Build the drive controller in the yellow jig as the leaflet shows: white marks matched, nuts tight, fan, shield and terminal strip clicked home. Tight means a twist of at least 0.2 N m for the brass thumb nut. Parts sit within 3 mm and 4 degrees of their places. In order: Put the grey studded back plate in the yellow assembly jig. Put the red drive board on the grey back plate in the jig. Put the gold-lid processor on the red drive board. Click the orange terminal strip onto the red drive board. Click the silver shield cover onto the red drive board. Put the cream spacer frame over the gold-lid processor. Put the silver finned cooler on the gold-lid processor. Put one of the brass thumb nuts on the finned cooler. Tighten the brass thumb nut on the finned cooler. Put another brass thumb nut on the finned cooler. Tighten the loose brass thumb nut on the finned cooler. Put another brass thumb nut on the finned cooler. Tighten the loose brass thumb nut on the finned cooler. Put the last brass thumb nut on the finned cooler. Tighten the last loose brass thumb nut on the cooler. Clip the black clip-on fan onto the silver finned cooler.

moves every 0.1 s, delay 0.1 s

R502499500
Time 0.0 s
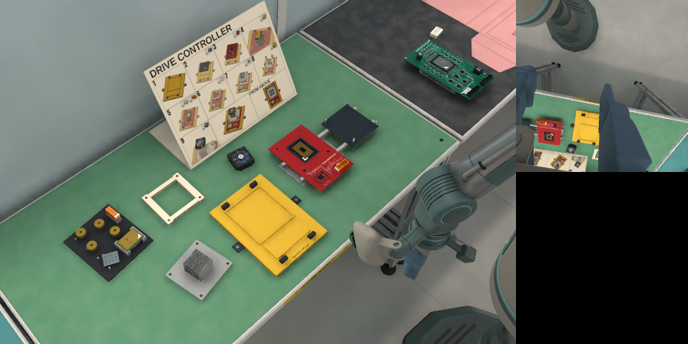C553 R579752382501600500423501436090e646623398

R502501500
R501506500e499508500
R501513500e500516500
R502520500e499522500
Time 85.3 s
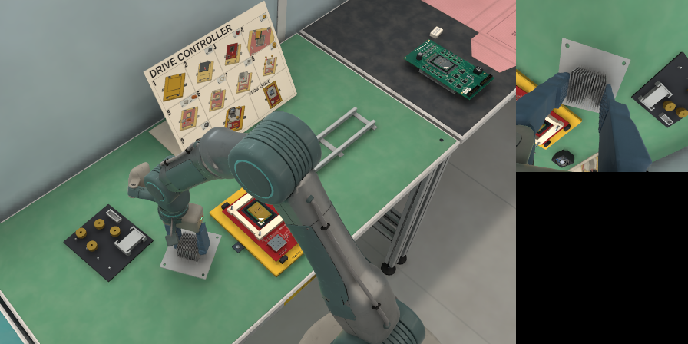C553 R464799426500600500401500516049e513664384

R544497527500470499500
R545498527500470499500
R544497528501469499500
R543497527501470499500
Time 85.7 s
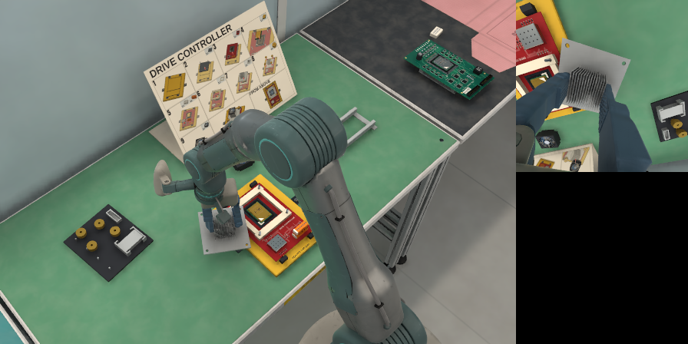C553 R482799438500600500404500471049e522662389

R542497526500471499500
R537498522500475499500
R529498518500480499500
R520498512501486499500
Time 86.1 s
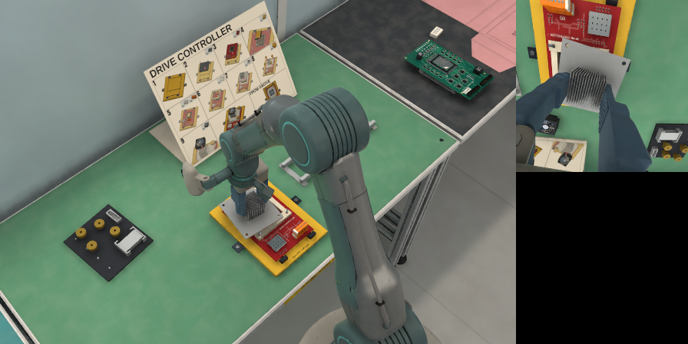C553 R498798448499600499422499438049e529662394

R512498507501491499500
R506497502
hold
R500498499
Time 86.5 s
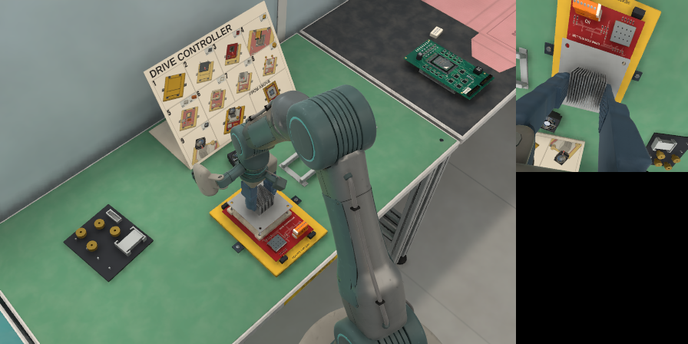C553 R501798450500600500427500432049e531662395

hold
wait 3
R499498498
hold
hold
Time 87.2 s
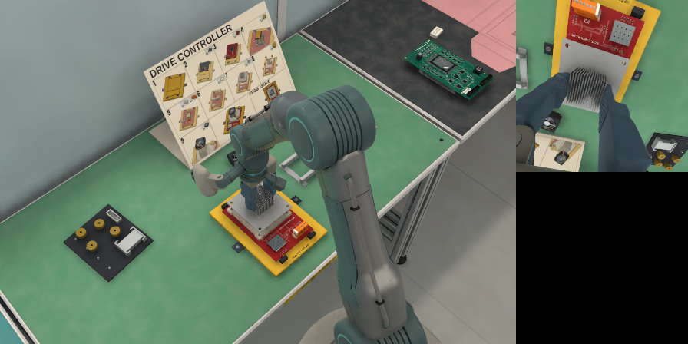C553 R501798449500600500427500432049e531662395

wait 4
R501502499
R501505500
R501506500
R500504499
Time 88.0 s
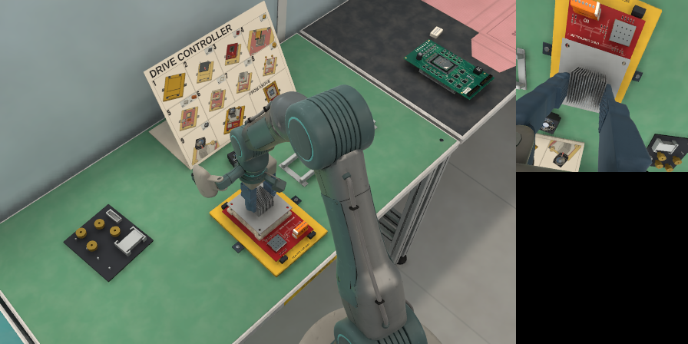C553 R501800450500600500427500432049e530663396

R500504498
R500504499
R501505499
R501505499
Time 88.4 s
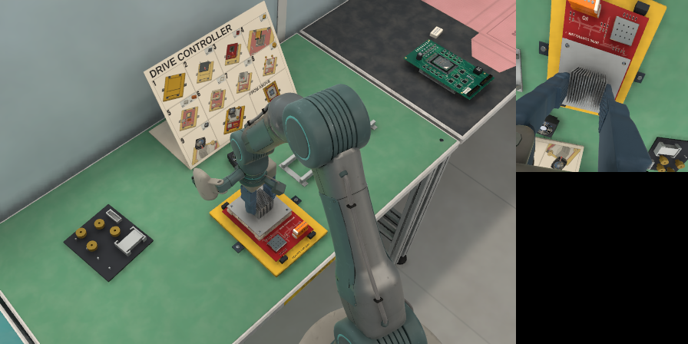C553 R501803450500600500427500432049e529664398

hold
R500499499
hold
hold
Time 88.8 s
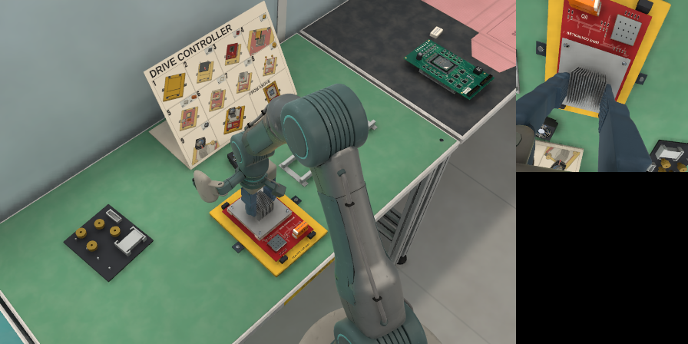C553 R501805450500600500427500432049e529665398

R500499499500499500510
R500499499500499500509
hold
hold
hold
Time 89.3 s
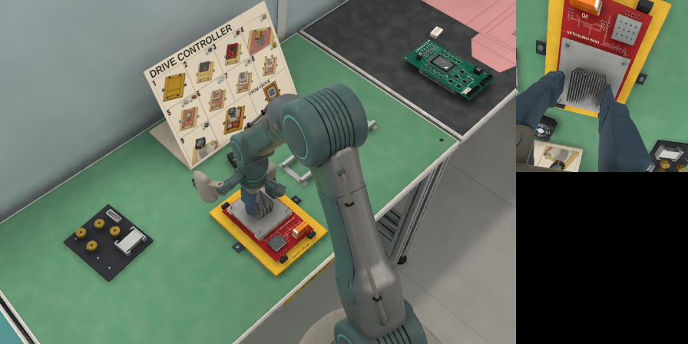C553 R501805450500600500428500431058e529665399

R499498498
R498498497
hold
R500499498
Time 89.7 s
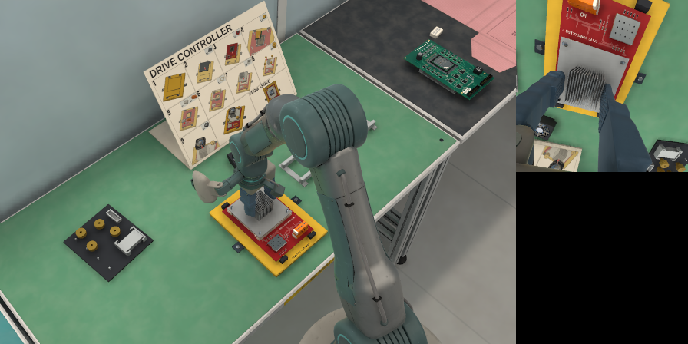C553 R500805449500600500428500431058e528665398

hold
hold
R500488499
R500477499
R500467498
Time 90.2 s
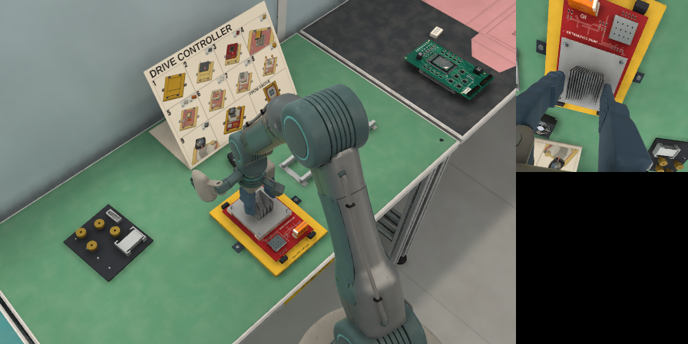C553 R500800449500600500428500431058e530662395

R500463498
R499460499
R494463499500498500470
R477478497500491500500
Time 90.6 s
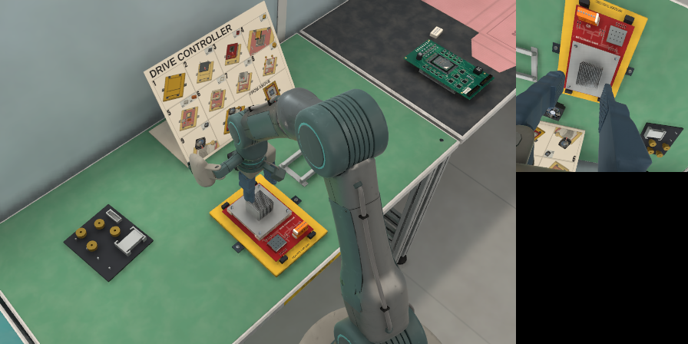C553 R499784449500600500428500430058e534656387

R459495496500484500500
R448507495499481500500
R445511495499480500500
R445511494499479501500
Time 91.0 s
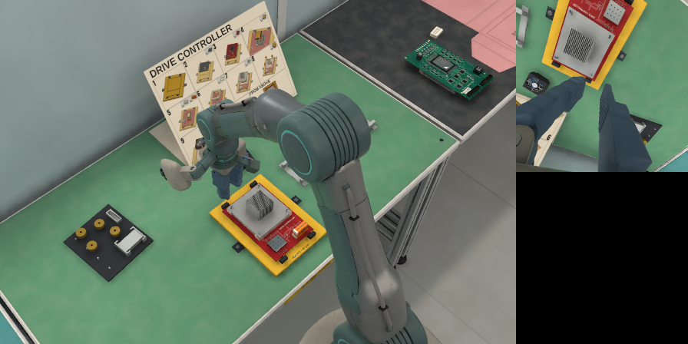C553 R479785448501600499449500414028e524661389

R445511494499479501500
R445512494499479501500
R445512495499479502500
R446512495499479502500
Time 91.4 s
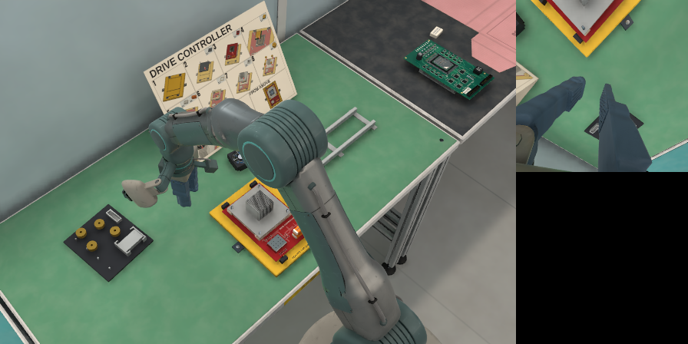C553 R455791445501600498478498402028e510670393

R446512496500479501500
R445512495500479501500
R445511495499479501500
R446511495499479501500
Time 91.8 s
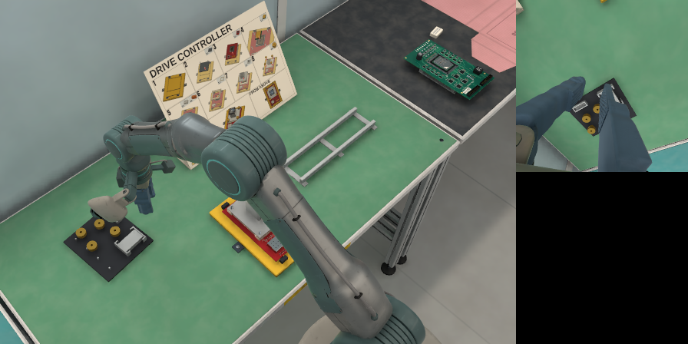C553 R431796444501600497510497401028e495683395

R448511496500480501500
R454510496500482501500
R462508497500485501500
R474505498500489501500
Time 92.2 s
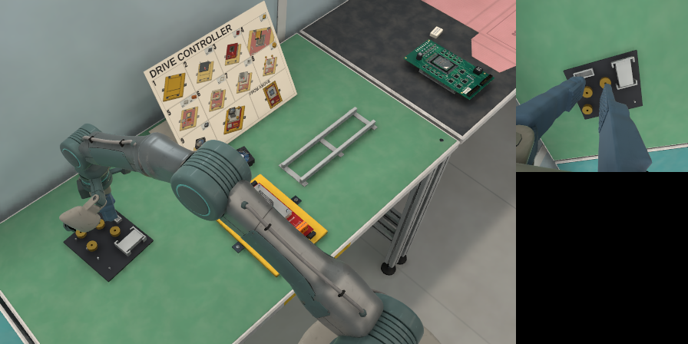C553 R410801442502600496536496407028e482700395

R485503499500493501500
R494500499
R499499499
hold
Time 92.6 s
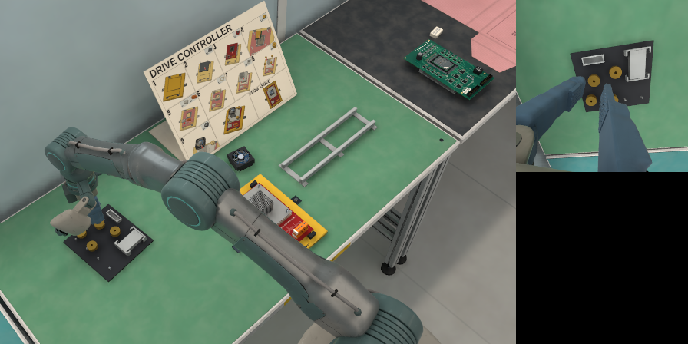C553 R406802442502600496542496409028e480704395

hold
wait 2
R503498501
hold
hold
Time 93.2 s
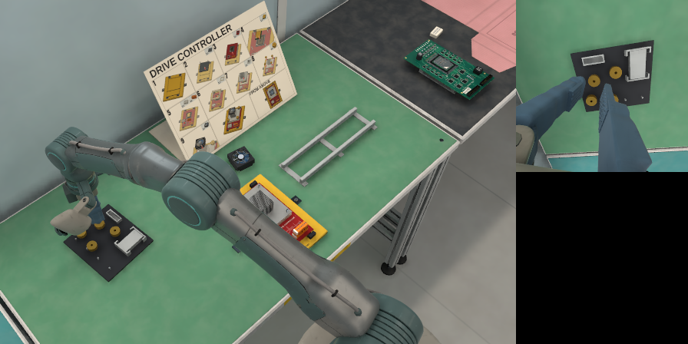C553 R406802442502600496542496409028e480704396

hold
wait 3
R501505500
R501512500
R501517499
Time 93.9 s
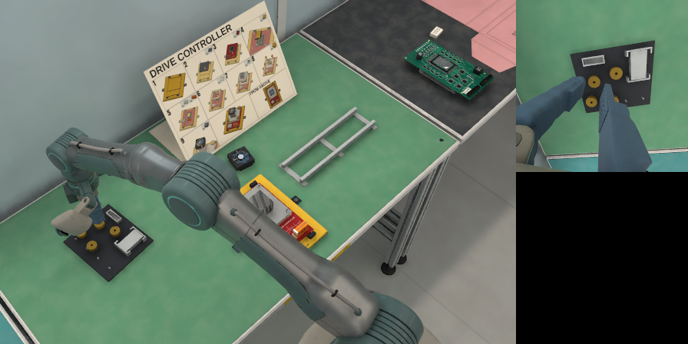C553 R406805442502600496542496409028e479705396

R501519499
R501519499
R501517500500500500500
R501512501
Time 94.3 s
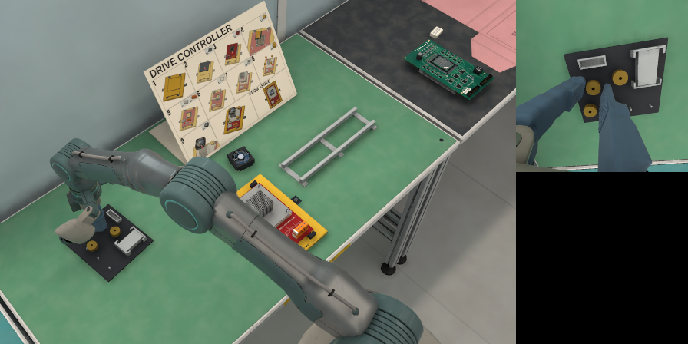C553 R406813442502600496542496409028e478710397

R501507501
R501502501
hold
hold
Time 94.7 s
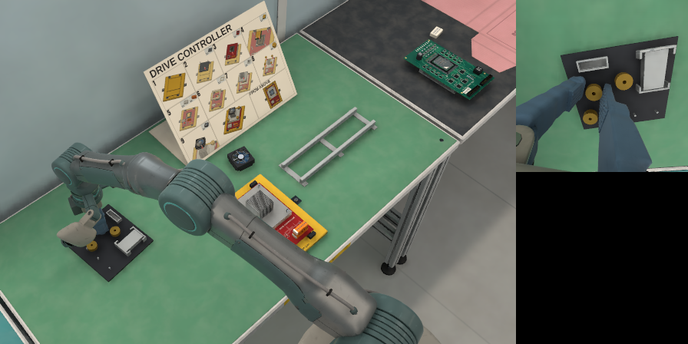C553 R406815442502600496542496409028e477712397

R502499500500500500490
hold
hold
R501498499
hold
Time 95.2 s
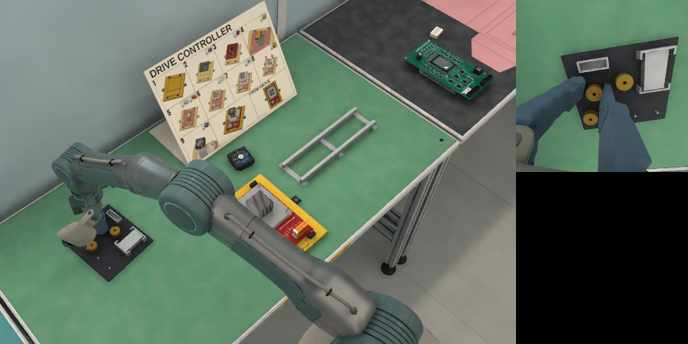C553 R406816443502600496542495409028e477712397

hold
hold
hold
R502498500500500500495
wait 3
R501489499
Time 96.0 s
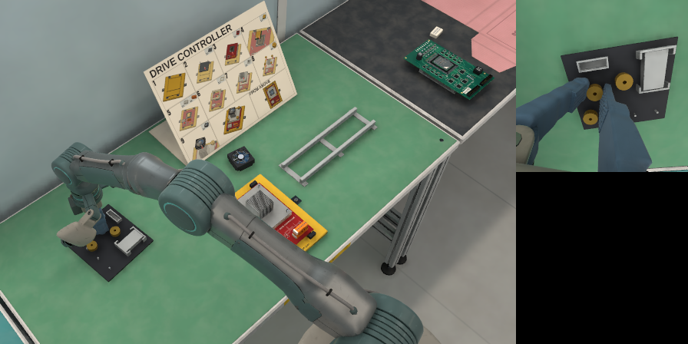C553 R406816443503600496542495409023e477712397

R503479500500499500500
R510473502500497500500
R520473505500493500500
R534481510500488500500
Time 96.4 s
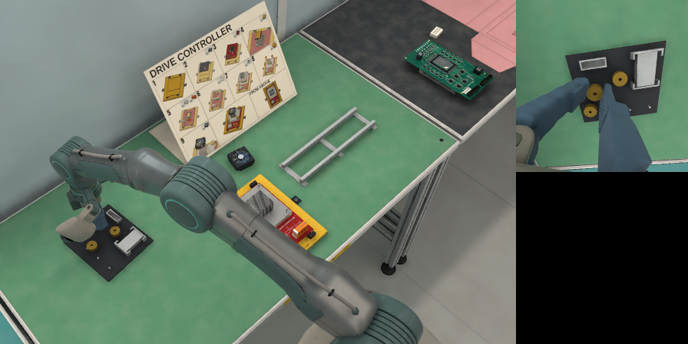C553 R408808443503600496545496411023e481704397

R546492513500483500500
R553498515499481500500
R553498515500481499500
R553497515500481499500
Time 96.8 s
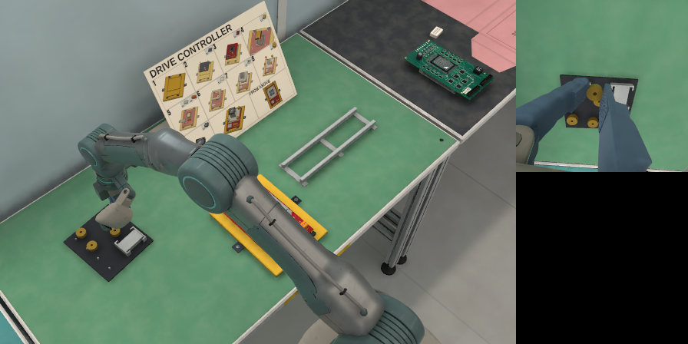C553 R428804449502600496566496425023e492691399

R552497515500481499500
R552498515500481499500
R552498515501481499500
R552498514501481499500
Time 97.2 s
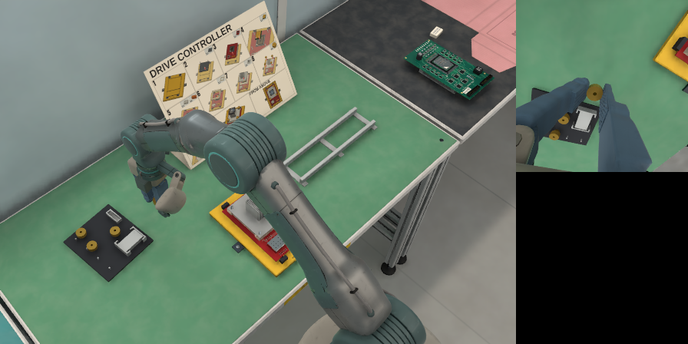C553 R450804455503600497585496447023e503682402

R553497514500481499500
R553498515500481499500
R552498515500481499500
R552498514500481499500
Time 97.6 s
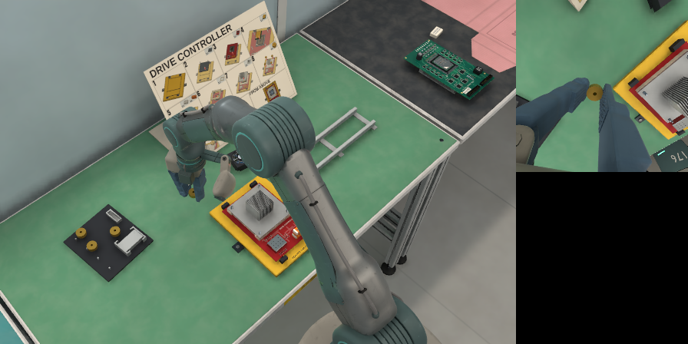C553 R472804462504600499596496474023e514676405

R552497514501481499500
R551498515501482499500
R550498514500482499500
R544498512500484499500
